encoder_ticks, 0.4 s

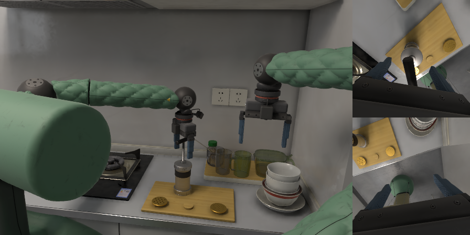R joints -14 132 30 113 131 -84 37, 615 -356 331, 0 0 -100, 0 -100 0, 110. L joints 115 16 -105 85 -66 85 15, 809 -81 193, 0 0 -100, -77 -64 0, 98. Torso joints 469. Camera -200 -283 618, 94 22 -27, 23 -97 2
1892,3548,2393,3336,3541,1097,2473,110,3356,2232,857,3014,1297,3017,2215,98,469

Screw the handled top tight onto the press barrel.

1891,3548,2393,3337,3540,1098,2473,110,3404,2215,772,3024,1352,2950,2813,98,470
